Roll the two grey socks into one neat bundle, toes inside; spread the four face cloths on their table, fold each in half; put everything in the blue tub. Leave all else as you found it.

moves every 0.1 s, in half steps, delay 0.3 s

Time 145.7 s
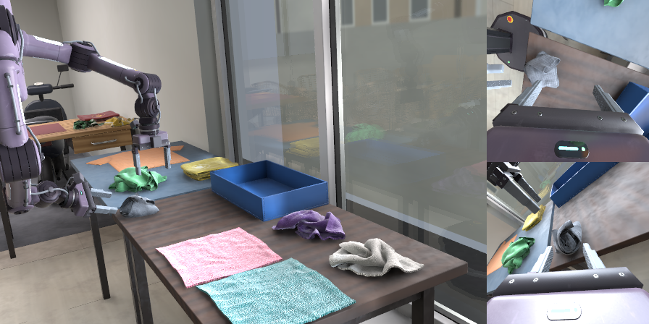C514 R387620620570539560535554424063e365558520 L416605651497600498576503565103e358505684

R498496499523512519504 L515492523502500497497
R500496497522512521500 L514492525e508488496
R498496499522512521504 L514492522501500498500
R500498500523514519500 L508496513
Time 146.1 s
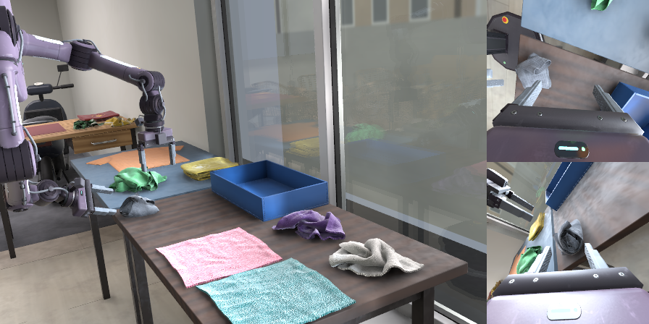C514 R387619620570539560519571432070e363558519 L420604658499600499576501565100e359504684

R500498500523514519504 L500498503
R498498499522512521500
R498496499523512519503
R498498499523512519500
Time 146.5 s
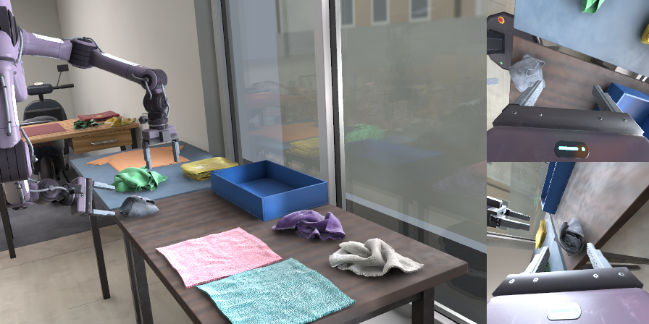C514 R387619620570540559500583445078e361558518 L422603662500600500576500565100e359502684

R500498500522512521504
R500498500522514521500
R498498499521514518500
R498498499523512519500
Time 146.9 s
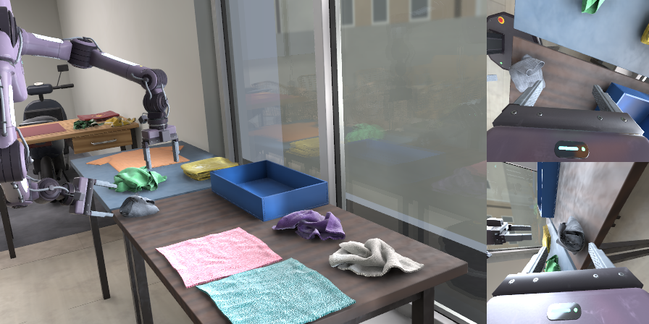C514 R387619620569540560484590459081e359557517 L422603662500600500576500565100e359502684

R498500499523512519504
R500500500523514519500e496500502
R500500500523514519500
R500498500523514519500
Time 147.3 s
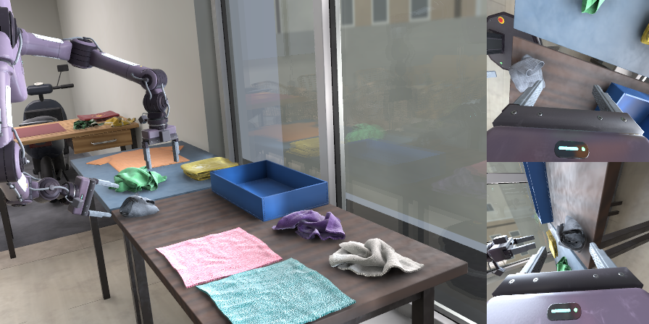C514 R387618621569541560464591480089e357557516 L422603662500600500576500565100e359502684

R498498499522514521504
R497498500522514521500
R500498500523514519500
R500500500523514519500
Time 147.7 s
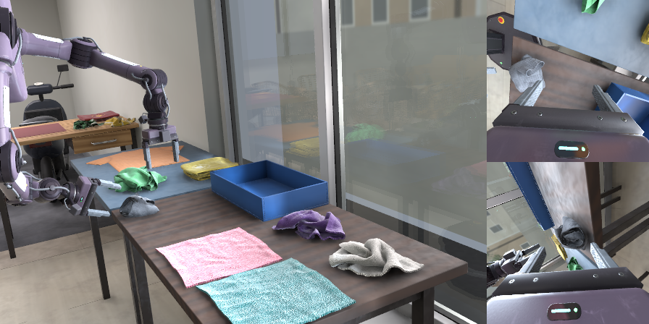C514 R387618621569541559449586500093e355557516 L422603662500600500576500565100e359502684

R500500500523514519504
R500500500523514519500
R500498500523512519503
R500498500525512520500
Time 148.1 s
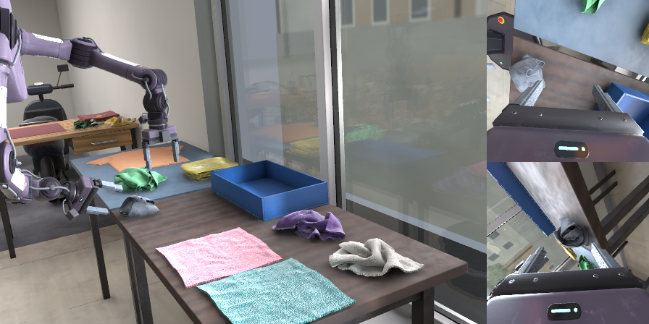C514 R387618621570541559438575521097e352557515 L422603662500600500576500565100e359502684

R500500500524514522500
R500498500522514521500
R500498500523514519504e496500502
R502498501523514519500
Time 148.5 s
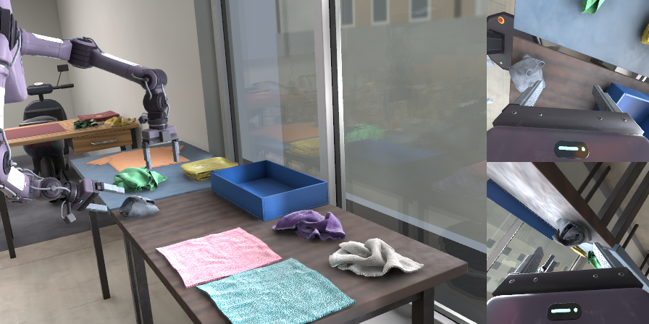C514 R388619621569541559430559540100e350557515 L422603662500600500576500565100e359502684

R502498501523514519500
R502500501523514519500
R502500501523514519504
R502500501523514519500
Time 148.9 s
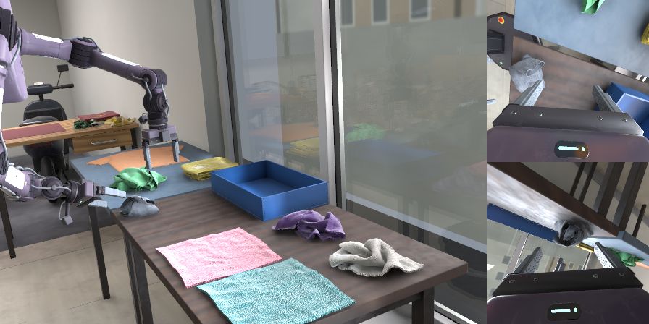C514 R388618622569542559428539557104e348556515 L422603662500600500576500565100e359502684

R500498503523512519500
R500498503522512521500
R503498502520512520500
R506502505513508512500
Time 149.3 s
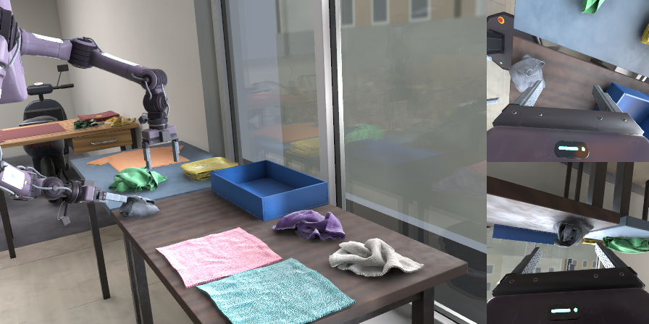C514 R389619622569542559430519569108e345556515 L422603662500600500576500565100e359502684

R511506508
R517510515
R523512519
R523514519
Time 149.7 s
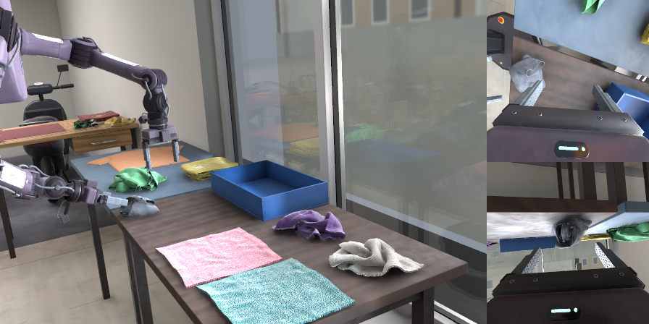C514 R390619624568542559435500576108e343556516 L422603662500600500576500565100e359502684

R521514518
R518514516
R519514514
R517514515
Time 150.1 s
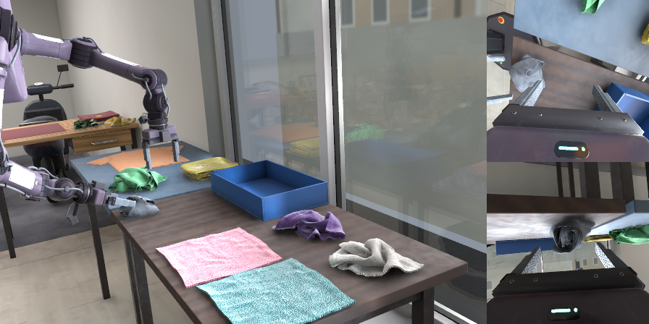C514 R395622628568542559435500576108e345557520 L422603662500600500576500565100e359502684

R517514515
R515516513
R513514512
R508508506
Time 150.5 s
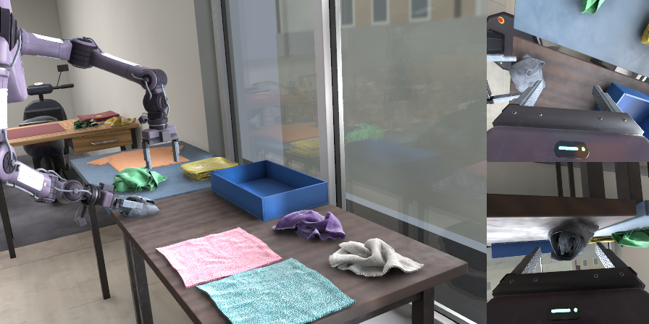C514 R399625632569542559435500576108e347558525 L422603662500600500576500565100e359502684

hold
hold
hold
hold
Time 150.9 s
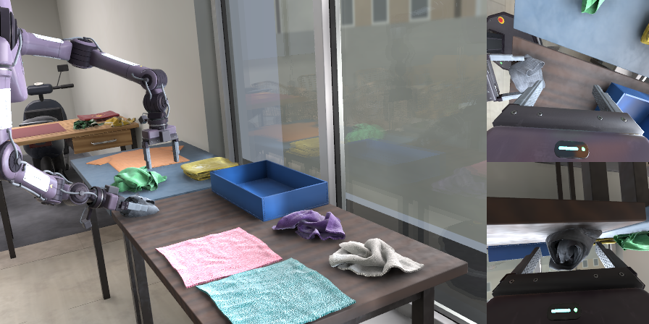C514 R402628634568542559435500576108e349559529 L422603662500600500576500565100e359502684

R506506505
R513514509
R515516513
R512516511
R506508505
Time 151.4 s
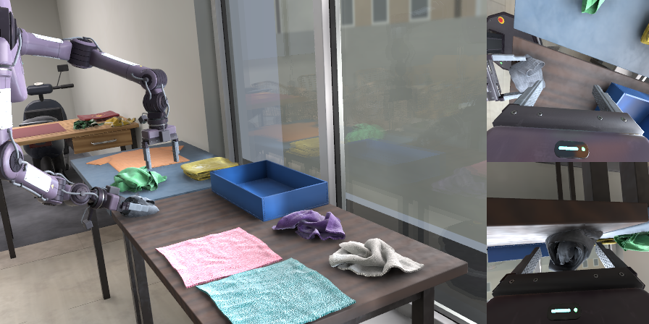C514 R403629635568542559435500576108e349559530 L422602662500600500576500565100e359502684

R501504498
hold
hold
hold
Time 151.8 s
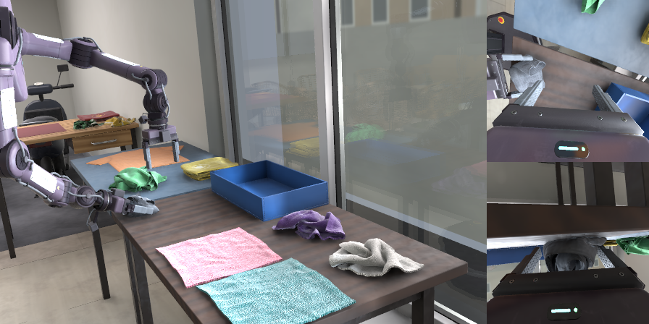C514 R405632637568542559435500576108e351559535 L422603662500600500576500565100e359502684

hold
hold
R498498499500500500468
hold
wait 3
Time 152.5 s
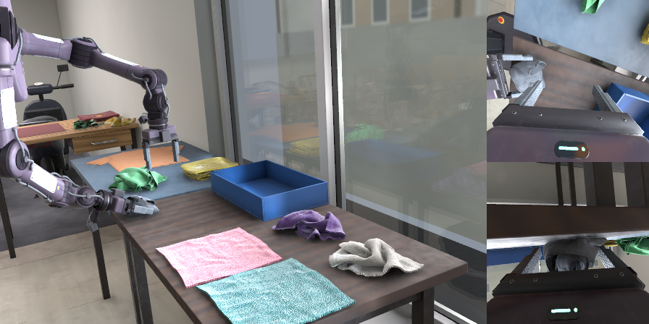C514 R405632637568543559435500576108e351559535 L422603662500600500576500565100e359502684

hold
hold
hold
hold
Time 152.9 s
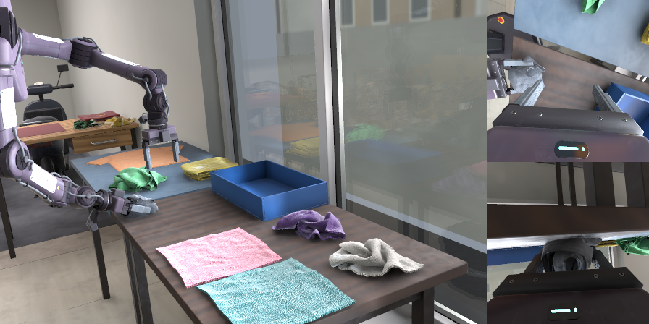C514 R405632637568543559435500576076e351559535 L422603662500600500576500565100e359502684

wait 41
R500498497500500500490
R500498497500500500490
R500500497501500498490
R498500499501500498490
R498498499500500500490
R498498499500500500490
R500500497500500500490
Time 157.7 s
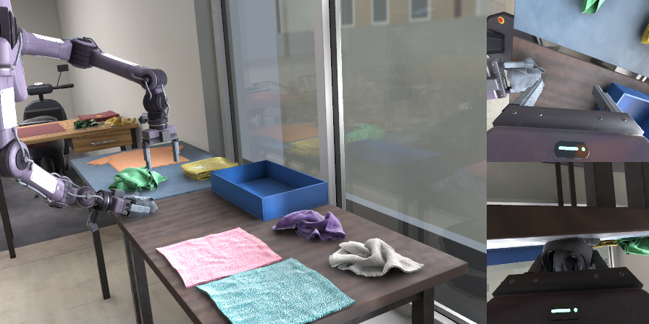C514 R405632637569542559435500576066e351559535 L422603662500600500576500565100e359502684

R500498497500500500490
R500498497500500500490
R498500499500500500496
hold
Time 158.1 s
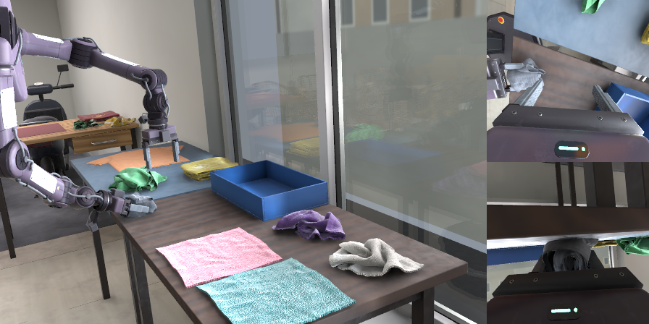C514 R405632637569542559435500576050e350559535 L422603662500600500576500565100e359502684

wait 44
R501500498
hold
hold
hold
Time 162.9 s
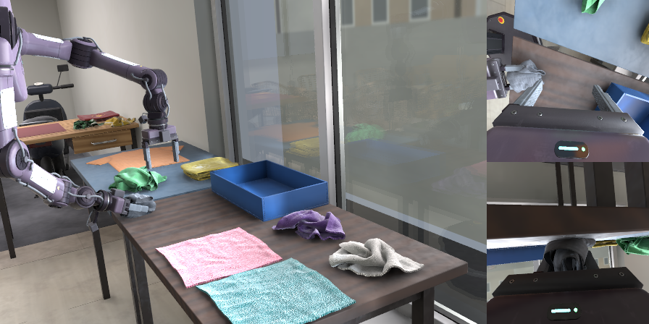C514 R405632637569542559435500576045e350559535 L422603662500600500576500565100e359502684

R503488500501500498500
R506478502504500495500
R508474506505500494500e511502498
R508474506504500495500e511502498
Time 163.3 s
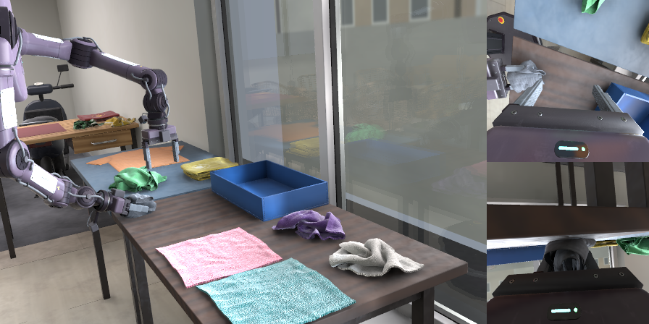C514 R406632637569542559435500576045e351559535 L422603662500600500576500565100e359502684

R509472504505500496500e507500497
R508472503506500495500e506500499
R508474503505500494500
R508472506504500495500
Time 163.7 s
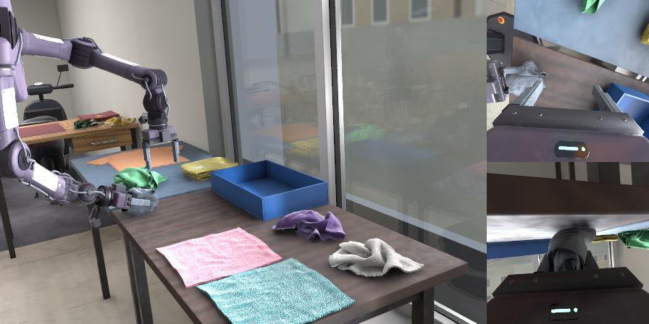C514 R408627639570538561435500576044e352560534 L422603662500600500576500565100e359502684

R508472506504500495500
R509474504505500494500
R508474503506500495500
R508474503505500496500
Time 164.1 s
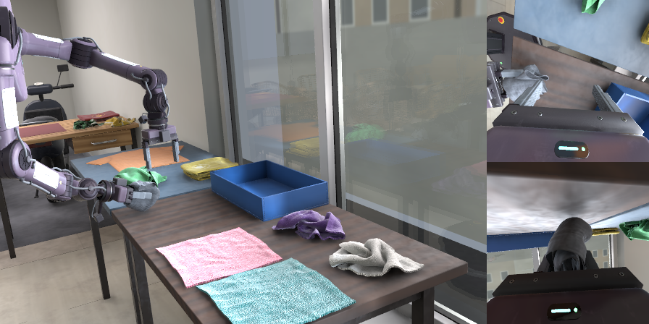C514 R409622640571533562435500576044e353559533 L422603662500600500576500565100e359502684

R508474503504500495500
R506474505504500495500
R503484502
R500494500501500498500
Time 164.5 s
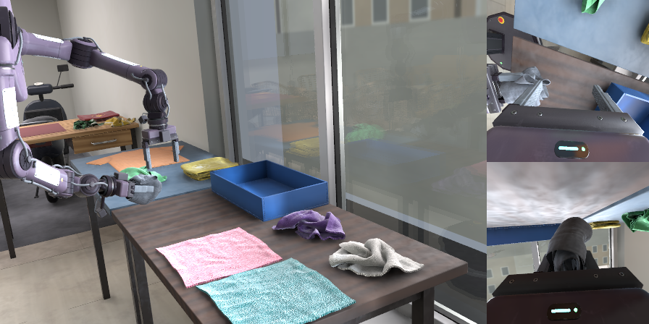C514 R412616641572529563435500576044e353559532 L422603662500600500576500565100e359502684

hold
hold
hold
hold
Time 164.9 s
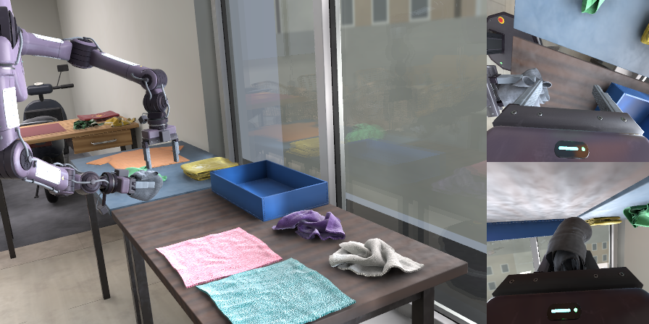C514 R413613642573526563435500576044e354559532 L422603662500600500576500565100e359502684

hold
R500496500496498495500 L506494502
R502492501490496490500 L515490506500500500504
R502490501487496488500 L517488507
R500490503487496488500 L517490507500500500505
R500494503485496489500 L517490507
R502496504485496489500 L515488506
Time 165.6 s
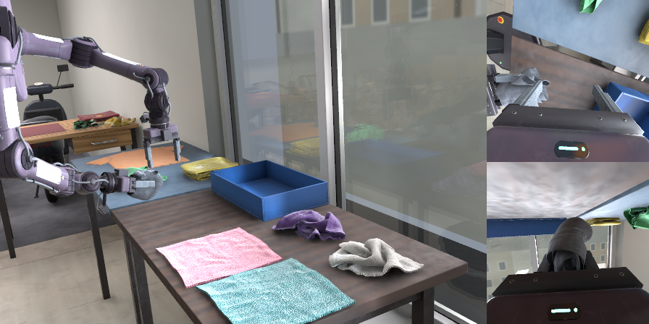C514 R413612642573525563434504575044e355560532 L423602662500600500576500565100e360502683

R500496503482494484500 L515488506
R500496503476492478500 L517488507501500498503
R502498504473490476500 L517490507
R502498504473490476500 L517490507
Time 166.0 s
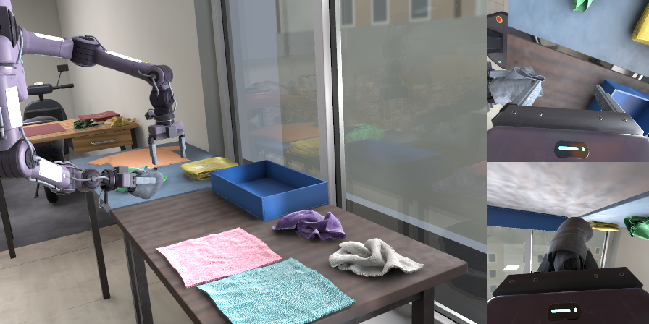C514 R413611643573526563432519571044e356560533 L428600665500600500576500565105e363501680

R500498503475490477500 L517488507
R499498504475490477500 L515488506
R502498504472492477500e523498512
R501496506472492477500 L498496499
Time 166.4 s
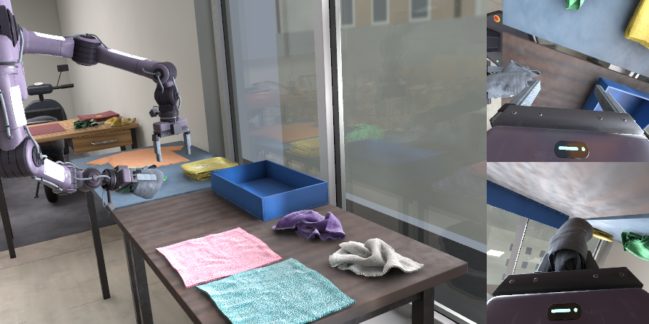C514 R414611645573525563433544560044e360560534 L432598667500600500576500565108e365500678

R501498506473492476500
R500498507475490477500
R501498506475490477500
R502498504473492476500
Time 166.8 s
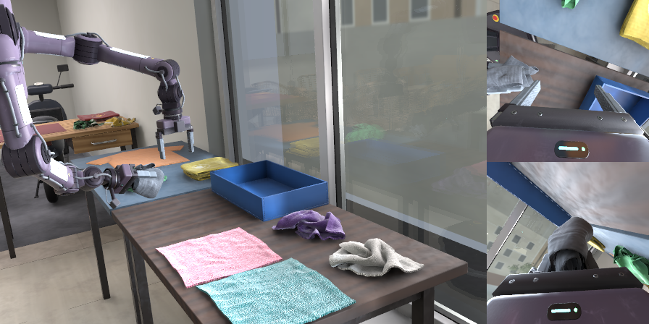C514 R414610646574526563440567544044e364559536 L435596668500600500576500565108e366499676

R499498504473492476500
R499498504474490478500
R502498504474490478500
R499498504473492476500
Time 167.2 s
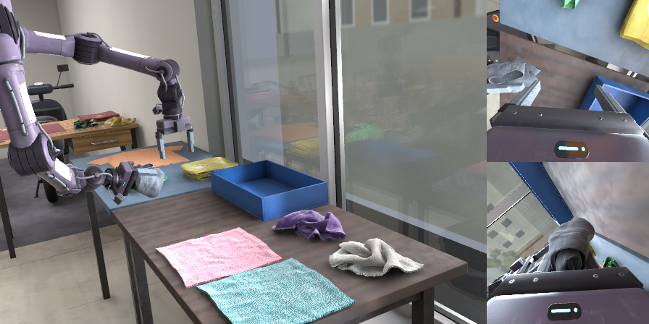C514 R415610648574525563452584524044e367559538 L435596668500600500576500565108e366499676

R499498504473492476500
R500498503475490477500
R500498503475490477500
R500498503472492477500
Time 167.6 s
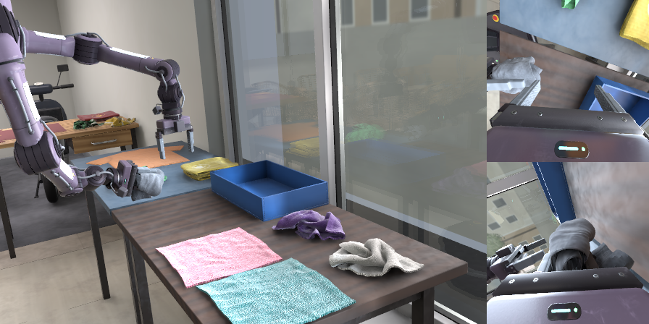C514 R415610649574525563464593505044e369558540 L435596668500600500576500565108e366499676

R500498503472492477500
R502498501475492477500
R500498503475492477500e519494514
R499498502473492476500
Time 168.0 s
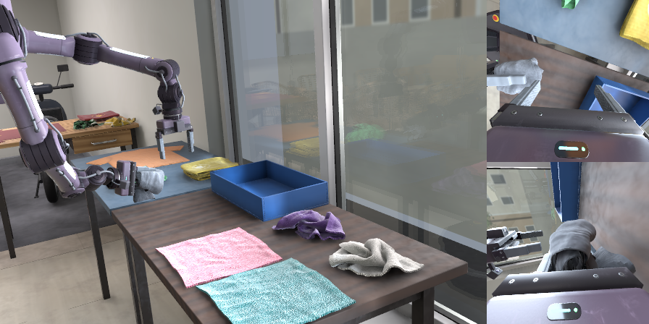C514 R415610650574524563485597480044e372558541 L435596668500600500576500565108e366499676

R502498501473492476500
R499500502473492476500
R499500502473492476500
R499500502475492477500
